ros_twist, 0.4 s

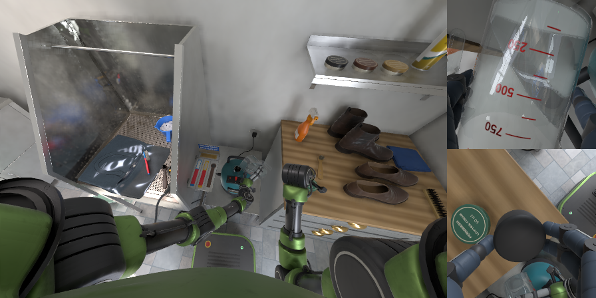R 366 -326 986, -11 -27 -96, -74 66 -10, 52, tips 0 -37 145, 12 32 146, -12 30 146. L 569 -152 780, 89 -45 4, 31 55 -78, 113, tips 0 67 147, 12 -60 149, -12 -67 148. Base. Head 5 55. Camera 105 4 1650, 57 5 -82, 9 -100 0

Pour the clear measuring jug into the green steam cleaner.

right_twist: {linear: {x: 0.000, y: 0.000, z: 0.000}, angular: {x: 0.00, y: 0.00, z: 0.00}}
right_gripper: {position: 0.037}
right_thumb: {thumb_x: 0.000, thumb_y: 0.000, thumb_z: 0.000}
right_index: {index_x: 0.000, index_y: 0.000, index_z: 0.000}
right_middle: {middle_x: 0.000, middle_y: 0.000, middle_z: 0.000}
left_twist: {linear: {x: 0.000, y: 0.000, z: -0.008}, angular: {x: -0.18, y: 0.02, z: 0.00}}
left_gripper: {position: 0.098}
left_thumb: {thumb_x: 0.000, thumb_y: 0.000, thumb_z: 0.000}
left_index: {index_x: 0.000, index_y: 0.000, index_z: 0.000}
left_middle: {middle_x: 0.000, middle_y: 0.000, middle_z: 0.000}
cmd_vel: {linear: {x: 0.000, y: 0.000}, angular: {z: 0.000}}
head: {pan: 0.00, tilt: 0.00}
